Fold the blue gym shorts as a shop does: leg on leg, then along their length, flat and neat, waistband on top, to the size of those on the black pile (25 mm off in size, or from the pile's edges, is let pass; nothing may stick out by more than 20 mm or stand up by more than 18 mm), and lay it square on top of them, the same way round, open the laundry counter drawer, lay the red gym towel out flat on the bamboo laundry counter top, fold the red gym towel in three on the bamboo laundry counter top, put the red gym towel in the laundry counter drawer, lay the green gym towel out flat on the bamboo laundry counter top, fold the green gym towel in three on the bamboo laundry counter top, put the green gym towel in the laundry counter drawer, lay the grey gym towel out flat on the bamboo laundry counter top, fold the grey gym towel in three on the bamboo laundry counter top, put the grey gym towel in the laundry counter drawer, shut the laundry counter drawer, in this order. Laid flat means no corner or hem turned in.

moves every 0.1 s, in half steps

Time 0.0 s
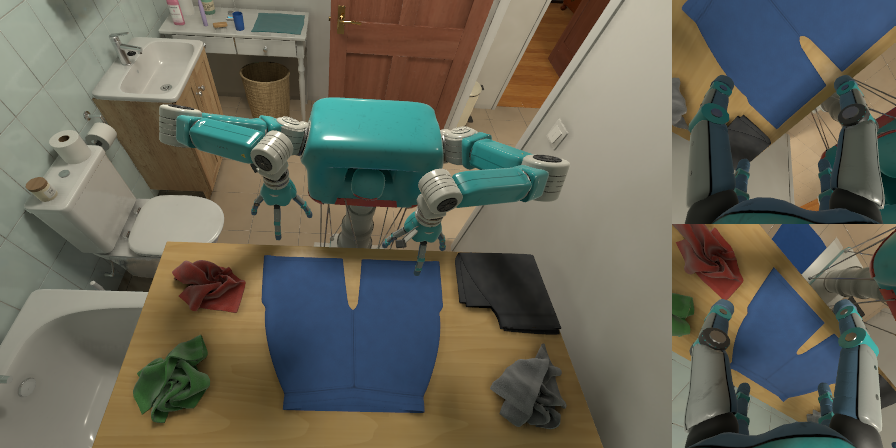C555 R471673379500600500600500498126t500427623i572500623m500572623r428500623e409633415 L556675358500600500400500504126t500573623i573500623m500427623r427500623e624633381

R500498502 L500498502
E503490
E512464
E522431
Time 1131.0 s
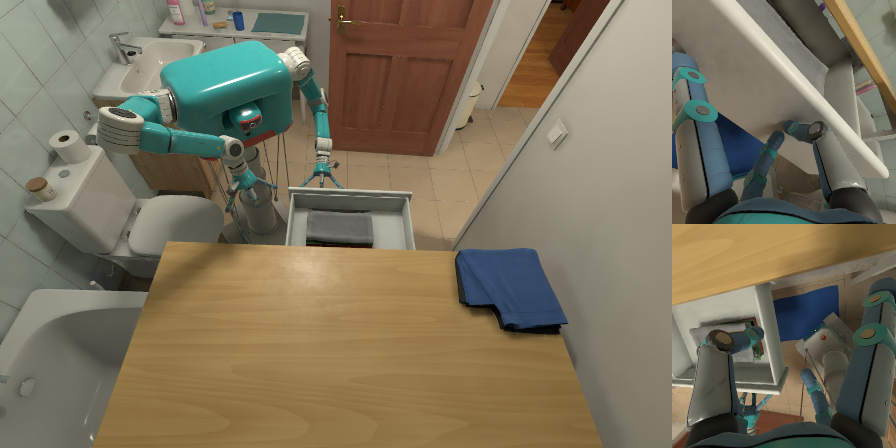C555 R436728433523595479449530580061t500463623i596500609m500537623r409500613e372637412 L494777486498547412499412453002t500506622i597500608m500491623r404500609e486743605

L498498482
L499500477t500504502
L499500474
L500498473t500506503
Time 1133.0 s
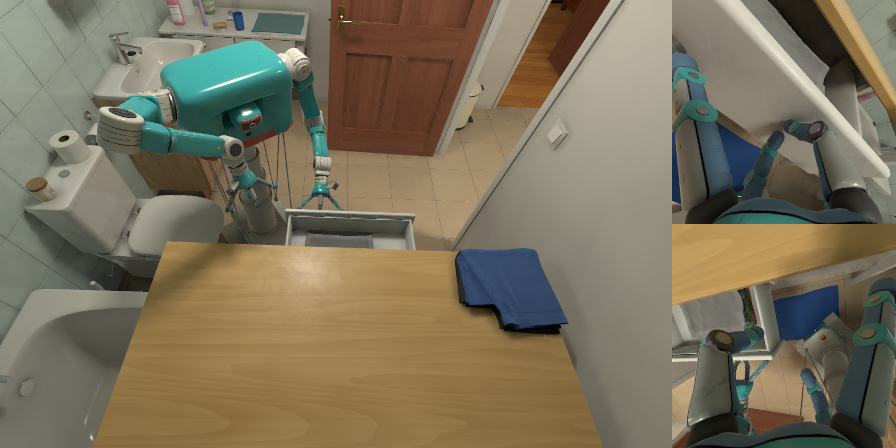C555 R436728433523595479449530580061t500463623i596500609m500537623r409500613e372637412 L494778456498547412499412453004t500509623i597500608m500491623r404500609e485753576

L498496462
L497496463
L497494463
L497494463
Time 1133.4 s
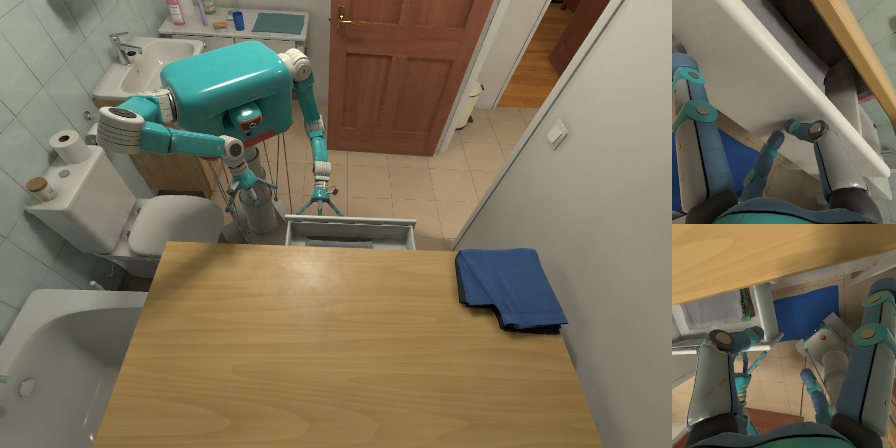C555 R436728433523595479449530580061t500463623i596500609m500537623r409500613e372637412 L493778449498547412499412453005t500509623i597500608m500491623r404500609e485754568

L497494463
L499496464
L499496464t500507503
L499494464
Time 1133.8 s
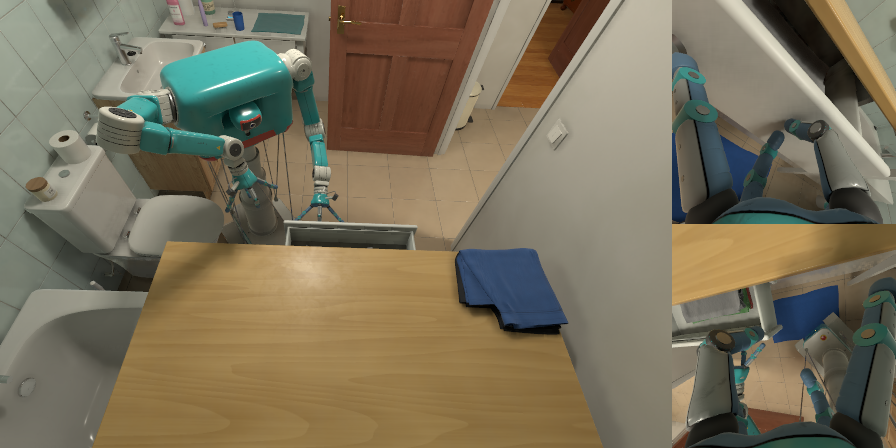C555 R436728433523595479449530580061t500463623i596500609m500537623r409500613e372637412 L493778442498547412499412453005t500510624i597500608m500491623r404500609e485754562

L499494464
L499496464t500506503
L497496466
L497496466
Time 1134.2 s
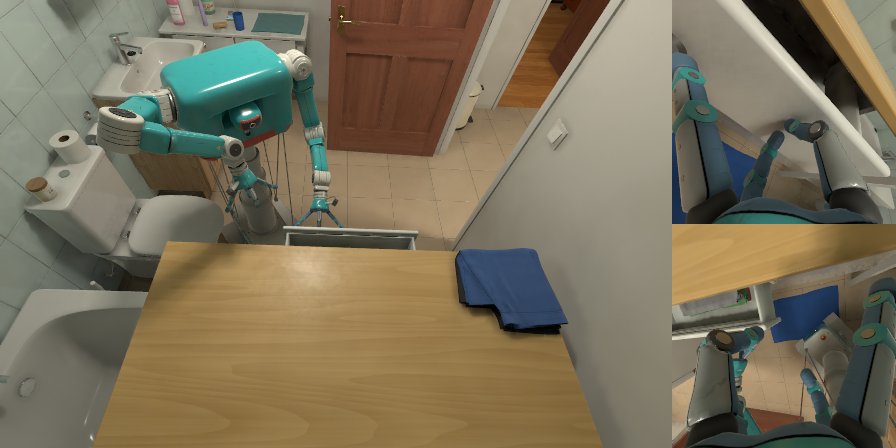C555 R436728433523595479449530580061t500463623i596500609m500537623r409500613e372637412 L493778435498547412499412453005t500510624i597500608m500491623r404500609e485753555

L498496469t500506502
L498496469t500506502
L498494469t500505502
L497496470t500505502
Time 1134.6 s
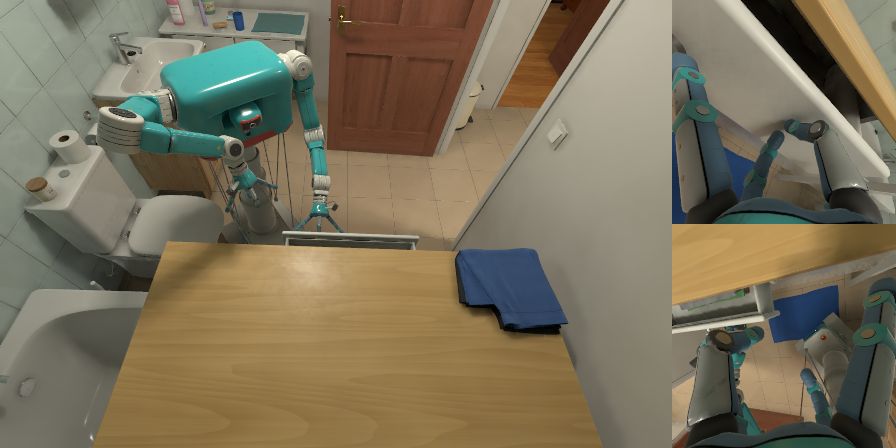C555 R436728433523595479449530580061t500463623i596500609m500537623r409500613e372637412 L493778429498547412499412453004t500509623i597500608m500491623r404500609e485752549

L498496472
L497496473
L497496473
L498496476
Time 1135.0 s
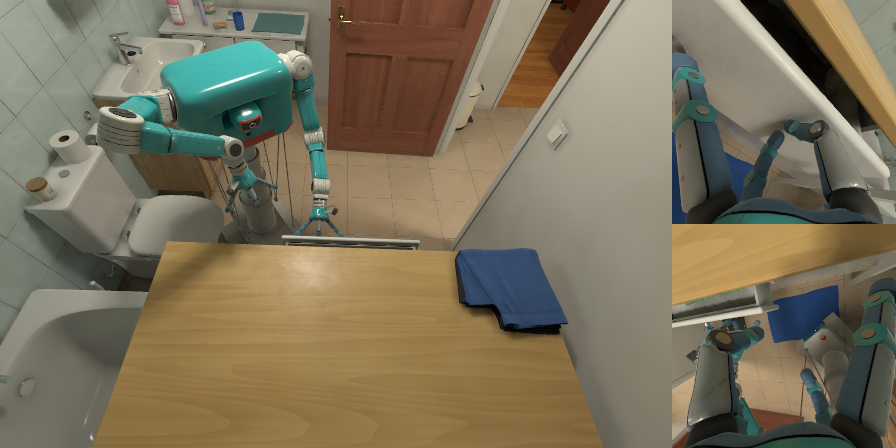C555 R436728433523595479449530580061t500463623i596500609m500537623r409500613e372637412 L493777424498547412499412453004t500509623i597500608m500491623r404500609e485751544

L496496478
L497496480
L498496486
hold
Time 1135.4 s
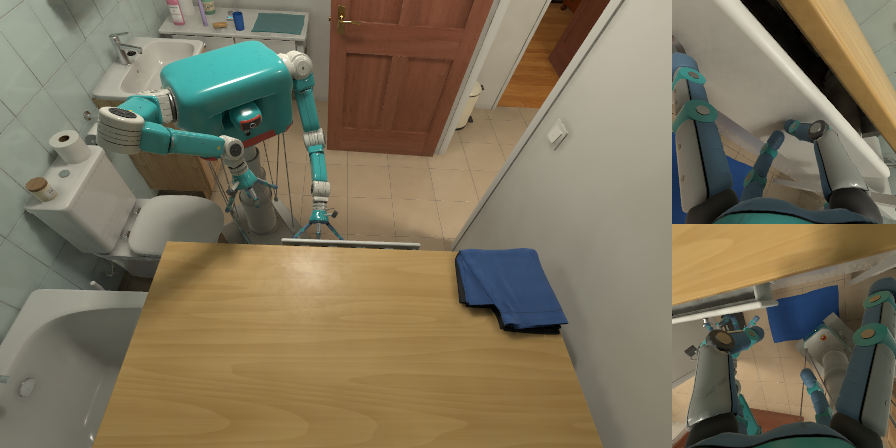C555 R436728433523595479449530580061t500463623i596500609m500537623r409500613e372637412 L493778421498547412499412453004t500509623i597500608m500491623r404500609e485750540

L498496496
Lt500505502
L498496496
L499496492
L498496489t500505503
L498496486
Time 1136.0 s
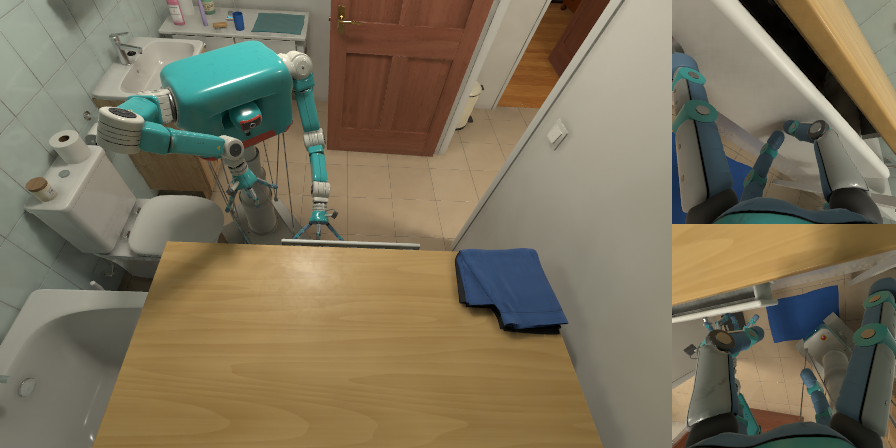C555 R436728433523595479449530580061t500463623i596500609m500537623r409500613e372637412 L493777420498547412499412453004t500508623i597500608m500491623r404500609e485749539

L498496486
L498496486
L498496486
L498498486
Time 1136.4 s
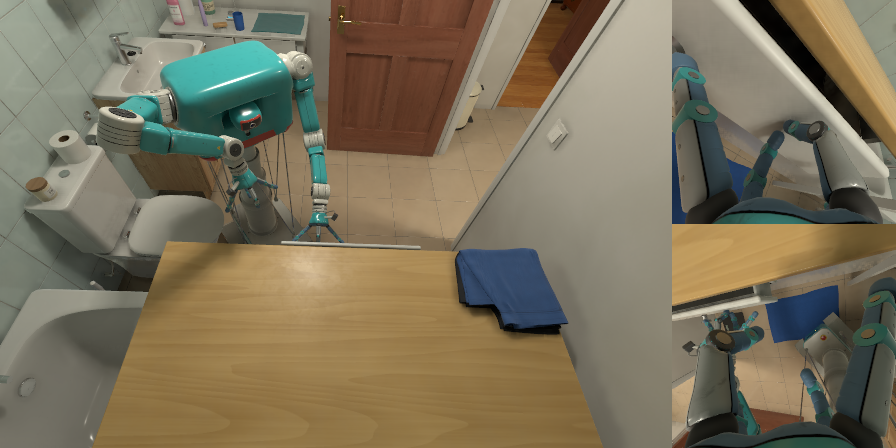C555 R436728433523595479449530580061t500463623i596500609m500537623r409500613e372637412 L493777418498547412499412453004t500508623i597500608m500491623r404500609e485748537

L498498486
L498496486t500505502
L498496486
L498496486
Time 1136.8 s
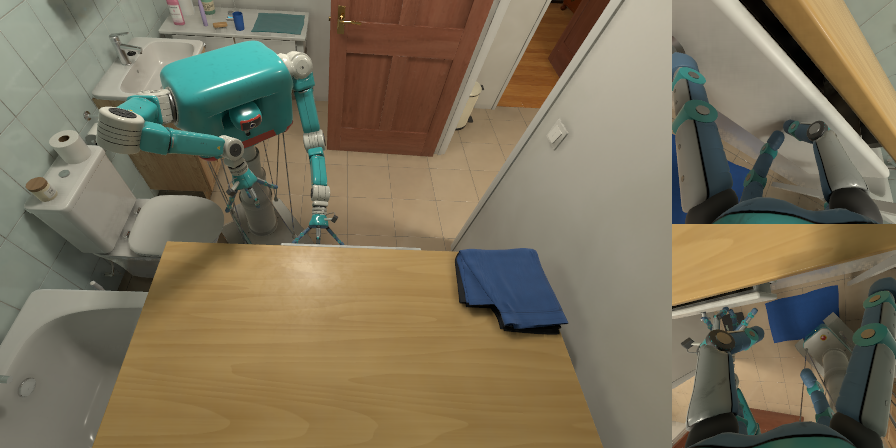C555 R436728433523595479449530580061t500463623i596500609m500537623r409500613e372637412 L492777415498547412499412453003t500508623i597500608m500491623r404500609e485747534

L498496486
L498496486498502499500
L498496486
L498496486
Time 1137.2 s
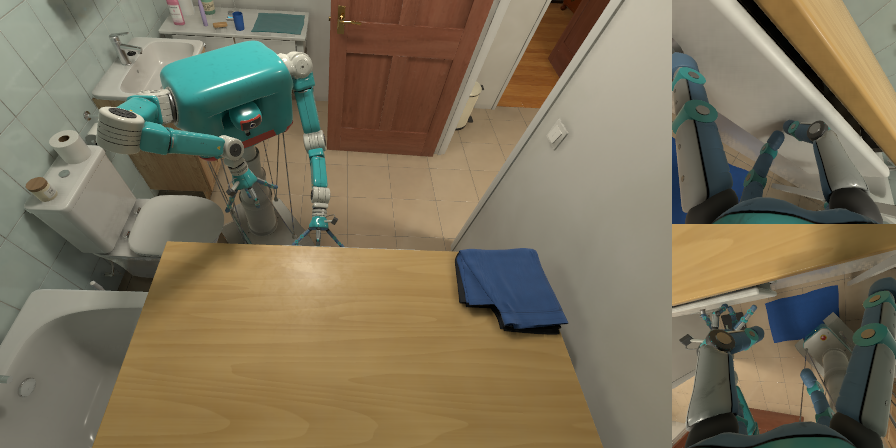C555 R436728433523595479449530580061t500463623i596500609m500537623r409500613e372637412 L492777413497547412498412453003t500508623i597500608m500491623r404500609e486746532

L498496486
L498496489500500500500
L499498492t500498499
L499498492t500496498
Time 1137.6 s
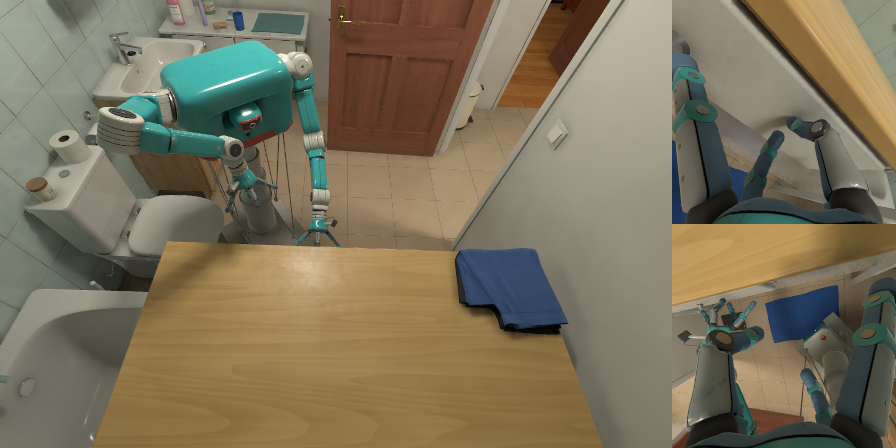C555 R436728433523595479449530580061t500463623i596500609m500537623r409500613e372637412 L492777410497547412498412453008t500513625i597500608m500491623r404500609e486745529

L500496490
L500496490
L500498490
L500498490
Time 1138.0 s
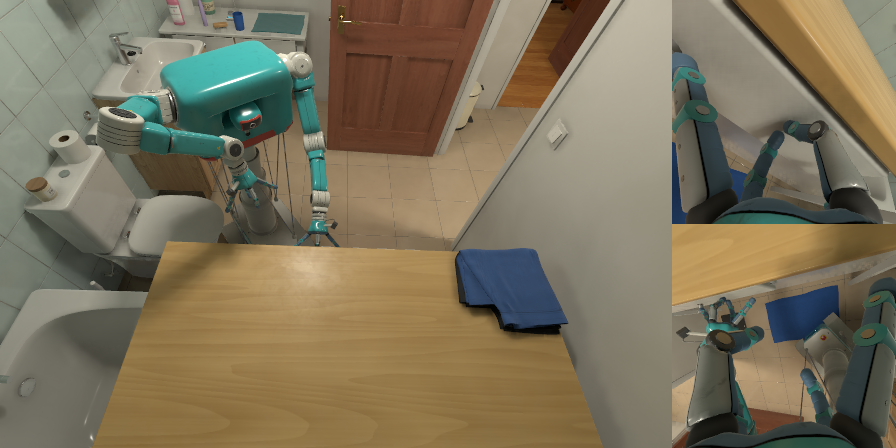C555 R436728433523595479449530580061t500463623i596500609m500537623r409500613e372637412 L492777408497547412498412453002t500507622i597500608m500491623r404500609e486744527

L498498489
L499498487
L498498486t500506503
L499498502t500508505
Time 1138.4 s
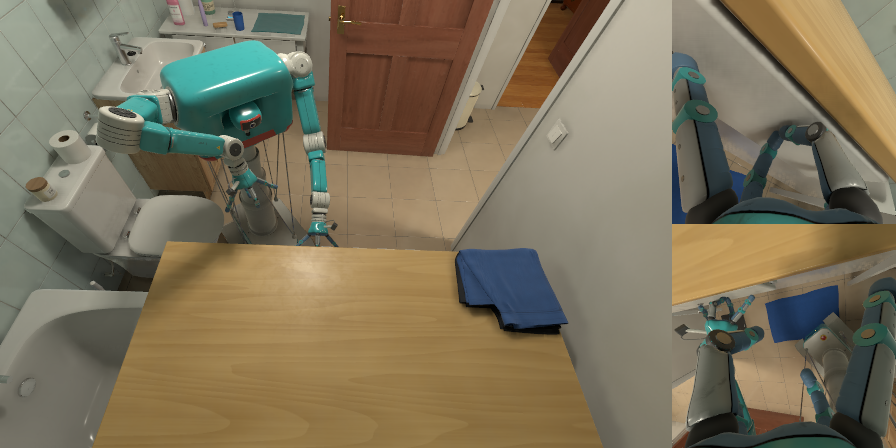C555 R436728434523595479449530580061t500463623i596500609m500537623r409500613e372637412 L492777406497547412498412453000t500502619i597500608m500491623r404500609e486742525

L499500504t500511507
Lt500510506
Lt500511505
Lt500511505
Lt500511505
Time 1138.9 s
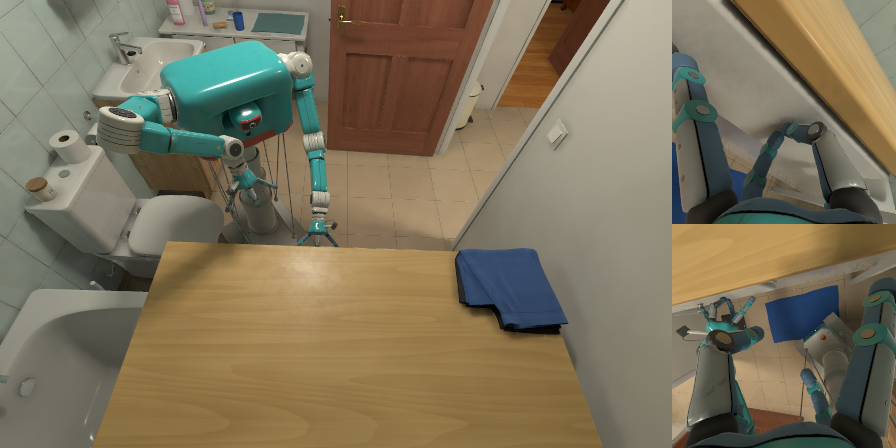C555 R436728433523595479449530580061t500463623i596500609m500537623r409500613e372637412 L492778408497547412498412453001t500505622i597500608m500491623r404500609e486743526

Lt500516505m500497500
L499494504t500526504m500489500
L497494518t500538502m500480500
L497492528t500546498m500475500
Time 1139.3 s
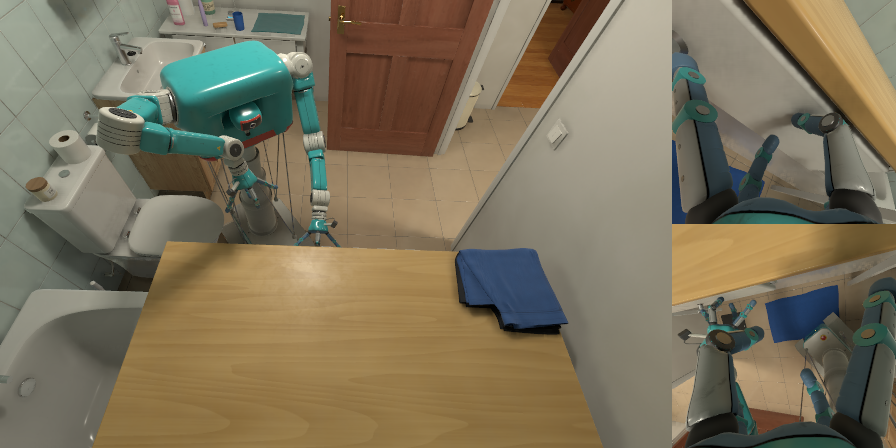C555 R436728433523595479449530580061t500463623i596500609m500537623r409500613e372637412 L492778410497547412498412453024t500520623i597500608m500483623r404500609e486745529

L497490532t500536497
L497492535500500500500
L498494540503500500500t500499500
L498490543504500501500t500486502
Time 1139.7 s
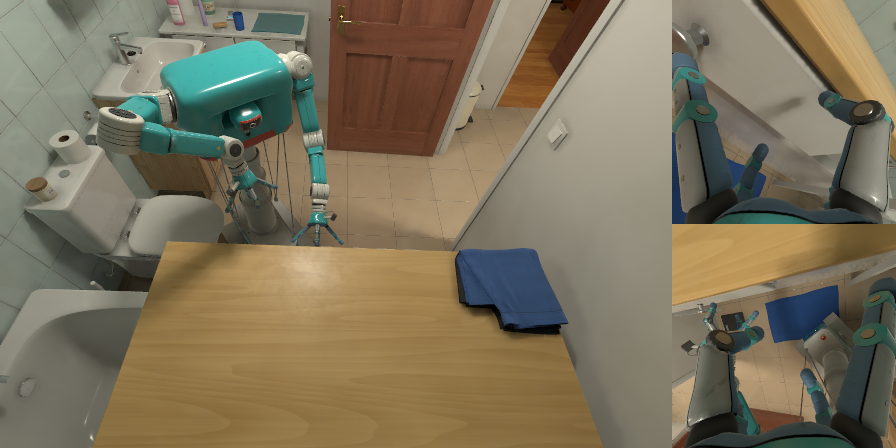C555 R436728433523595479449530580061t500463623i596500609m500537623r409500613e372637412 L492776419497548412498412452074t500552621i597500608m500464623r404500609e485748537

L497488545504500501500t500483502
L497488545506500499500
L497486545506500499500
L496482544504500501500
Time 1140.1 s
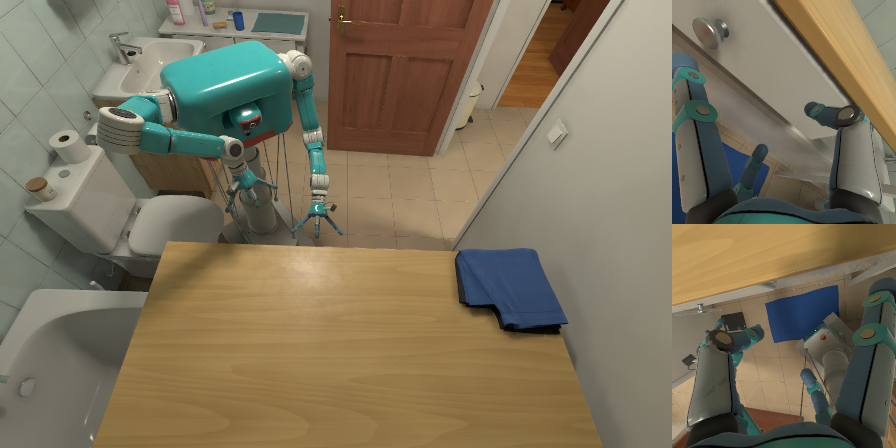C555 R436728433523595479449530580061t500463623i596500609m500537623r409500613e372637412 L491774428498551414498414449061t500538623i597500608m500464623r404500609e484751545

L496482544504500501500
L497480542506500499500
L496480539506500499500
L496480536504500501500
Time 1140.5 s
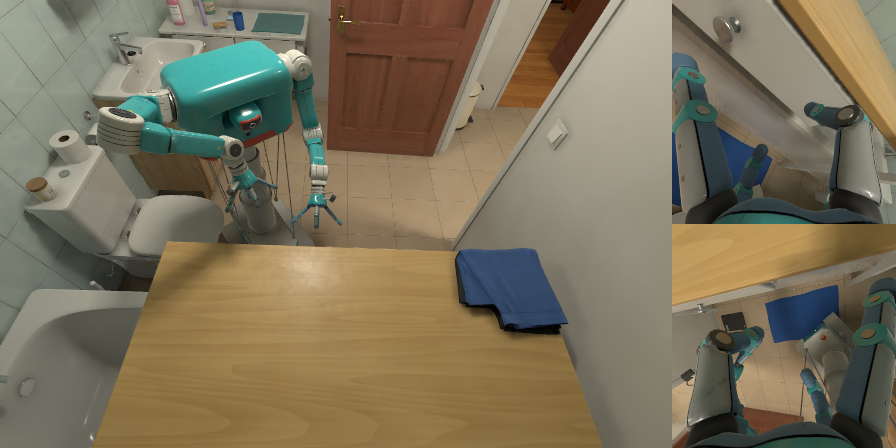C555 R436728433523595479449530580061t500463623i596500609m500537623r409500613e372637412 L490770437498555416498416445060t500537623i597500608m500464623r404500609e483753552

L498480533504500501500
L498482530
L497482525503500500500
L498488516
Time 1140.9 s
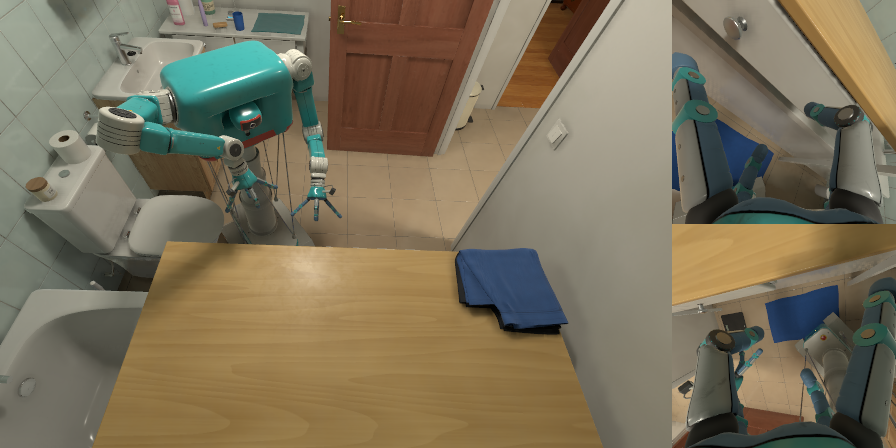C555 R436728433523595479449530580061t500463623i596500609m500537623r409500613e372637412 L490767443498557418498418443060t500537623i597500608m500464623r404500609e483754557

hold
L499498502
hold
hold
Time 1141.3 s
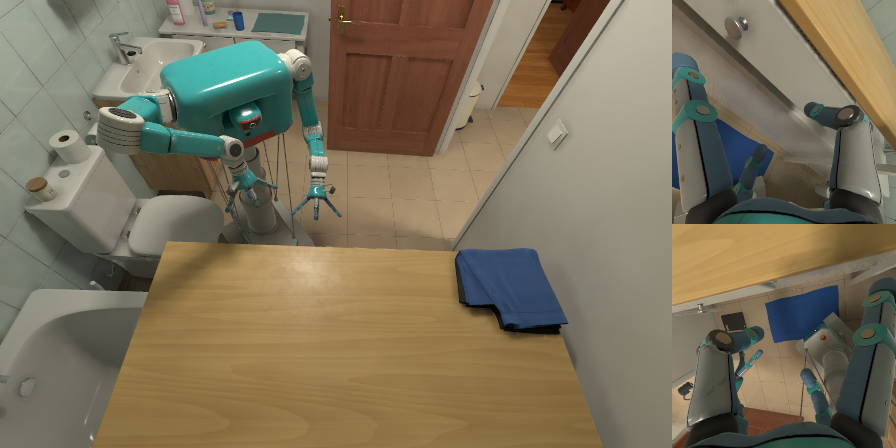C555 R436728433523595479449530580061t500463623i596500609m500537623r409500613e372637412 L490767444498557418498418443060t500537623i597500608m500464623r404500609e483754557

hold
hold
hold
hold
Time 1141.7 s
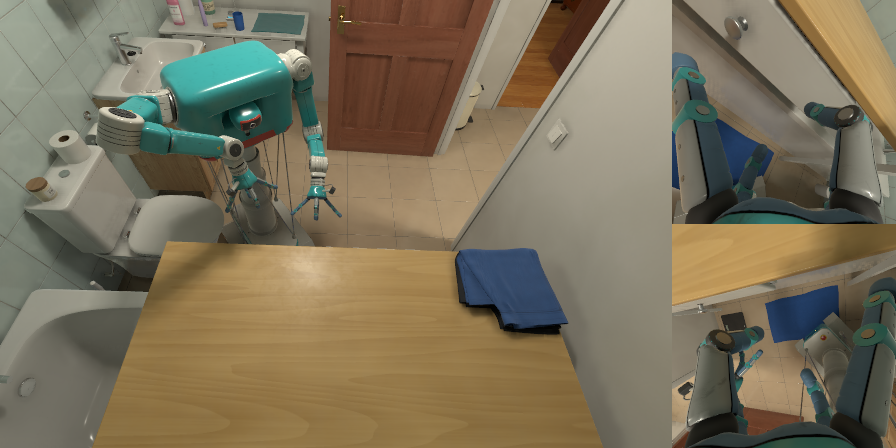C555 R436728433523595479449530580061t500463623i596500609m500537623r409500613e372637412 L490767444498557418498418443060t500537623i597500608m500464623r404500609e483754557

done
